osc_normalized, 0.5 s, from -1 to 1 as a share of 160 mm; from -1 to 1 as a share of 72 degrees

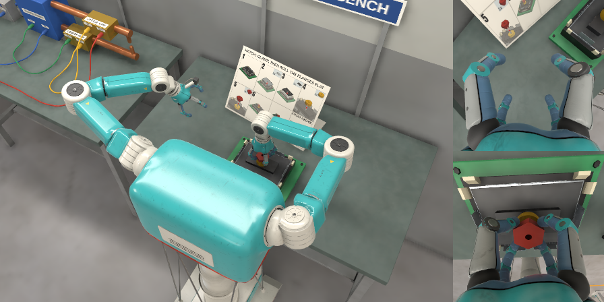R 389 -2 106, 2 -1 -100, -74 -68 -1, 43, tips 0 -28 123, 28 0 123, 0 28 122, -28 0 123. L 425 323 217, 44 -35 -83, -15 -94 31, 94, tips 0 53 124, 54 0 123, 0 -54 123, -54 0 123. Base. Camera -478 -401 1522, 48 31 -82, 50 -87 -4

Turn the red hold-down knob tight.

[0.000, 0.001, -0.001, 0.014, -0.008, -0.789, 0.55, 0.000, 0.000, 0.000, 0.004, 0.000, 0.006, 0.000, 0.000, 0.000, 0.000, 0.000, 0.000, 0.000, 0.000, 0.000, 0.000, 0.000, 0.000, -0.49, 0.000, 0.000, 0.000, 0.000, 0.000, 0.000, 0.000, 0.000, 0.000, 0.000, 0.000, 0.000, 0.000, 0.000, 0.000]
